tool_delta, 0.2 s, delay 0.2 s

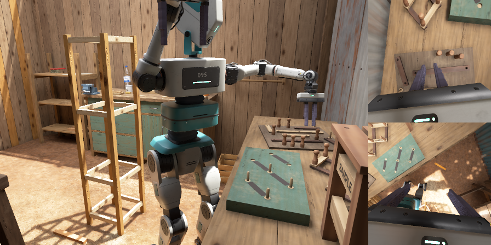R 1 -29 833, 0 100 0, -87 0 -50, 128. L 681 386 1334, -2 97 -26, -100 0 8, 26. Base. Camera 515, 0 27 96, 100 1 0

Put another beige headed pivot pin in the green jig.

R500500500 L411432478503500493500 B500500500
